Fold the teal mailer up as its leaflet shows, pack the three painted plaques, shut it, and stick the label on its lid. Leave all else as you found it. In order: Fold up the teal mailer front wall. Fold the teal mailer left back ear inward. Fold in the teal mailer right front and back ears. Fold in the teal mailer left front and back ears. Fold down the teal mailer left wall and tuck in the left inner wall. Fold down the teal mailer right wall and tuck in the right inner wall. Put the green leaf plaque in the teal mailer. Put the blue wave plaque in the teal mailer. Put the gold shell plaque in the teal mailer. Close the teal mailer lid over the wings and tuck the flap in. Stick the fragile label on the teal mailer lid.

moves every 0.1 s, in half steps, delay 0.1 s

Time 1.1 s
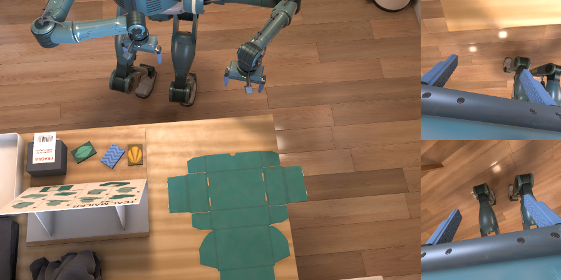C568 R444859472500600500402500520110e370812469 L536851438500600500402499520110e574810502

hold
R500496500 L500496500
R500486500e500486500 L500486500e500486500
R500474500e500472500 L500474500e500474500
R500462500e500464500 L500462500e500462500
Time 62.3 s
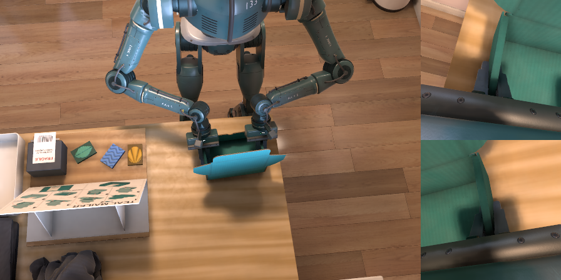C568 R502886377510581442401501485011e428841440 L552886386507582443401500488009e618834447

R494548499
R494548499
R493548497
R493548497
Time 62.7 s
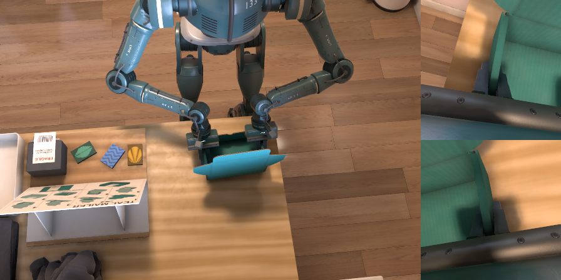C568 R502887377510582444401501485010e428841440 L552886386507582443401500487009e618834447

hold
R493546497499502502500
R493542497499502502490
R491522498
R491500496
R489492496
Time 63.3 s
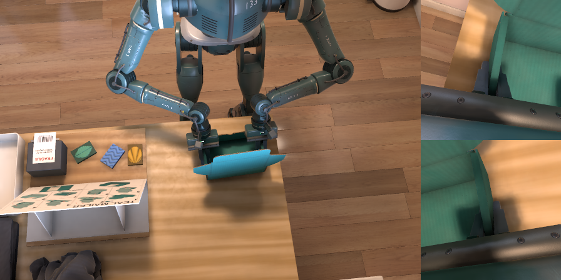C568 R502887377510582444401501485010e428841439 L552886386507582443401500487009e618834447

R488486495 L506502499
R490486494
R490488494
R492490494
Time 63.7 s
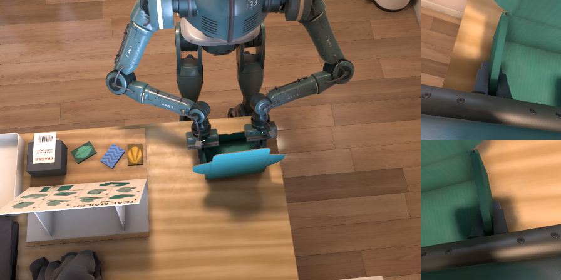C568 R501885377507583444401498486009e428841439 L552885386506581442401498488009e618834448

R492490494
hold
hold
hold
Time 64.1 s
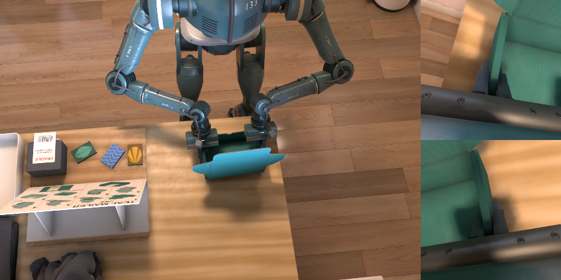C568 R500884377506583444401498486009e428840439 L551885386505581442401498488009e618834448

R497506495499500494506e488494503
R497518497
R495524497
R495526497
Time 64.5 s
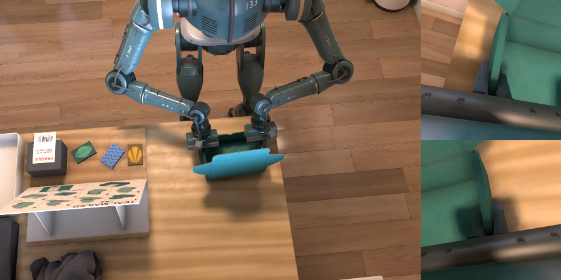C568 R501886377508583444401500485009e428840439 L552886386507581442401500488009e618834447

R495532497
R493538497
R493542497
R493544497
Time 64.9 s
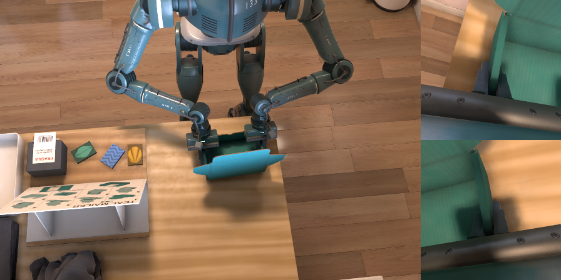C568 R501887377509583445401500485009e428840439 L552886386507582443401500487009e617834447

R493546497
R493544497496502499506
hold
hold
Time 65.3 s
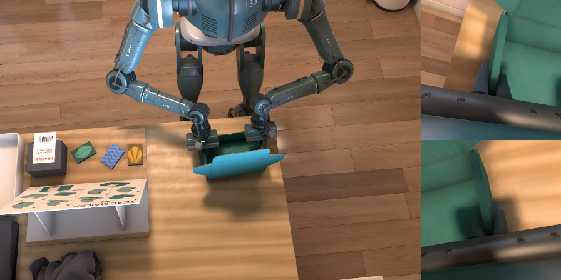C568 R501887377509583445401500485009e429840439 L552886386507582443401500487009e617834447

hold
hold
R495520497496502501510 L503500497500502500510
R495498497496502501516 L501500496500502500517
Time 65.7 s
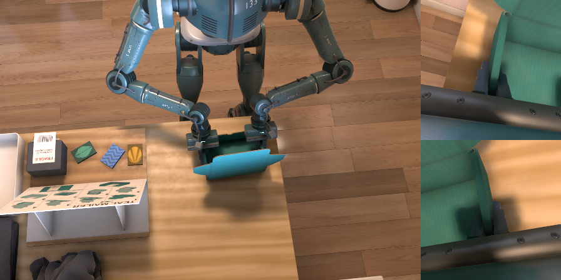C568 R501887377509583445401500485013e429841439 L552886386507582443401500487010e617834447

R499492496
hold
hold
R499492502498500499534 L500492502
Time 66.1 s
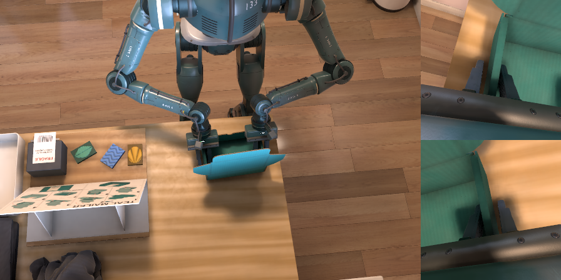C568 R501886377508582444401500486025e429841439 L552886386507582443401500488026e618834447

R497454515e486488493 L498456517
R494414526500498500540e480478486 L497420531502502500519
R486406528503494505540e479472482 L506416534512512499500
R472420521511486510540 L519426526525526500500
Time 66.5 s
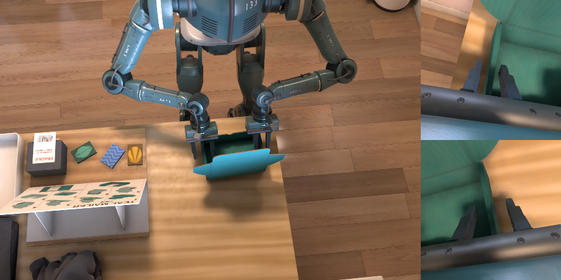C568 R500873381509582444401500485056e426838438 L552874390506583445401500490034e620832447

R452446515526466523540 L531444517533544502500
R435466513539448534535 L539456509534560504500
R428484509538438532500 L541466501523568511500
R429498504533436525500 L540472495510566516500
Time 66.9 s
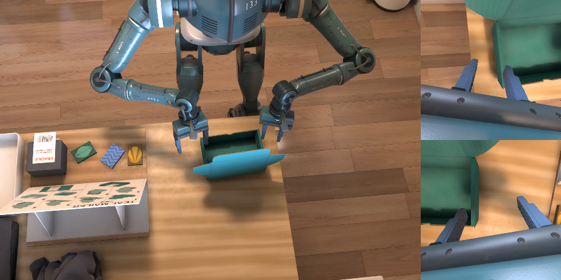C568 R489862385506593464411488455092e419827432 L560862394488593466404497526045e631819447

R426502499527434520500 L540476495502566518500
R422502494523432519474 L537480493498566519500
R416502493516436515500 L535482492494564520500
R413504496511442512500 L533484490490560519500
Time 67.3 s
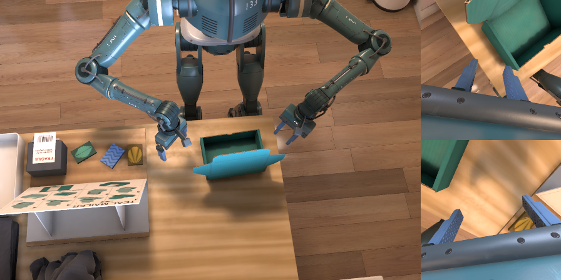C568 R471862384503599486447490416100e409816433 L569857392461590481429485569045e642809457

R409504499508448508500 L529486485482558521500
R407504499506450507500 L528488479474558522500
R402508501505452505500 L526490478467556526500
R400510501505452505500 L519490477464552529500
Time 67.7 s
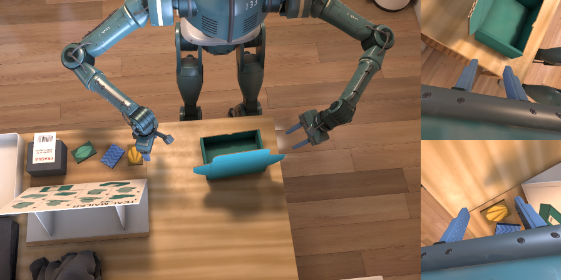C568 R451863384501600493484493401079e399808441 L575854388440580489469489594045e644808460

R396510502503454505500 L511494485476532520500
R392512503503456503500
R388514504503456503500
R384514505503456503500
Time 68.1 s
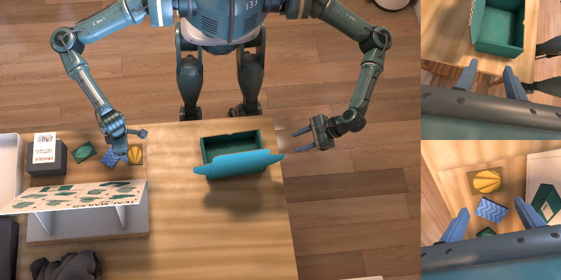C568 R427866385500600497519497402079e392801450 L577853386429570492488500599045e644810461

R381516508502460501500
R377518509502462501500
R373518510502462501500 L500500500
R377518511504464499500
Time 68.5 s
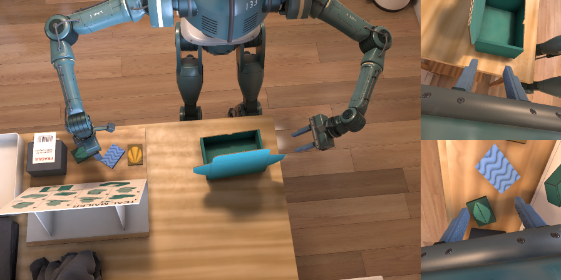C568 R400869386500600499548499412079e388795458 L577853386430571491488500599045e644810461

R426512507502478500500
R478504503500492500500
hold
hold
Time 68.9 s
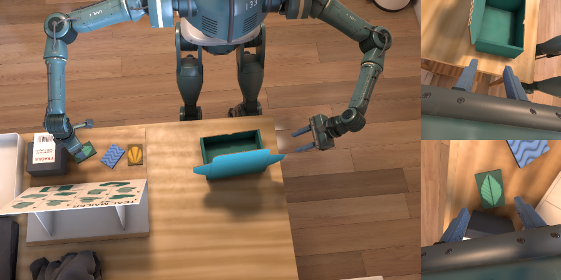C568 R386871388501600500559499419079e388794459 L577853386430571491488500599045e644810461

R500500500
hold
R504526499500502500495
R510570500500506500500
R513586501500508500495
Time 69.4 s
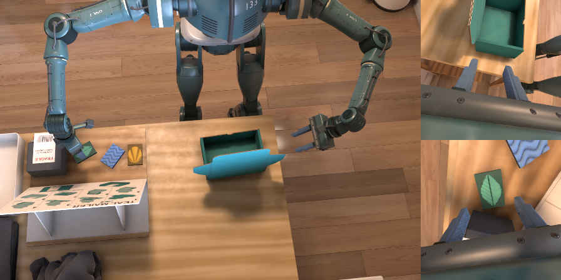C568 R387873388501600500559500419079e388795459 L577853386430571491488500599045e644810461

R506568501500504500495
R502536500
R502514500498500500495
hold
